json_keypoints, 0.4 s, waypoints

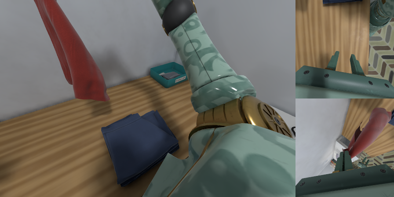R 582 -205 1320, 52 49 -70, -74 -16 -66, 2. L 491 207 1033, -6 -25 -97, -82 56 -9, 35. Base. Head -52 42. Camera 170 -67 1261, 46 -58 -67, -79 -62 0
{"right": {"points": [519.9, -263.5, 1403.9, 590.1, -202.7, 1327.1, 573.6, -206.4, 1312.3]}, "left": {"points": [498.3, 236.1, 1149.0, 468.5, 222.2, 1030.4, 513.9, 191.2, 1035.4]}, "base": [0.0, 0.0, 0.000], "head": [-0.906, 0.734]}

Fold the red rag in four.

{"right": {"points": [519.8, -262.5, 1404.2, 590.2, -201.7, 1327.5, 573.2, -205.5, 1312.4]}, "left": {"points": [498.3, 236.7, 1148.9, 468.2, 222.9, 1030.2, 514.0, 191.5, 1035.4]}, "base": [-5.7, 55.9, -0.028]}
